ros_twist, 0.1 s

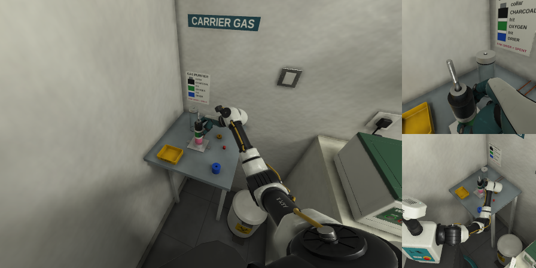R 625 -284 101, 6 71 -71, 100 -8 0, 35, tips 15 21 124, 24 70 125, 6 71 125, -9 40 64, -21 39 58. Base. Head -25 40. Camera 84 -40 618, 67 -32 -67, -42 -91 1

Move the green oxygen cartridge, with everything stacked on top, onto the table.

twist: {linear: {x: 0.005, y: -0.001, z: 0.099}, angular: {x: 0.00, y: 0.00, z: 0.00}}
gripper: {position: 0.020}
thumb: {thumb_x: 0.000, thumb_y: 0.000, thumb_z: 0.000}
index: {index_x: 0.001, index_y: -0.009, index_z: -0.002}
middle: {middle_x: 0.000, middle_y: 0.000, middle_z: 0.000}
ring: {ring_x: 0.000, ring_y: 0.000, ring_z: -0.019}
little: {little_x: 0.009, little_y: 0.001, little_z: -0.013}
cmd_vel: {linear: {x: 0.000, y: 0.000}, angular: {z: 0.00}}
head: {pan: 0.00, tilt: 0.00}
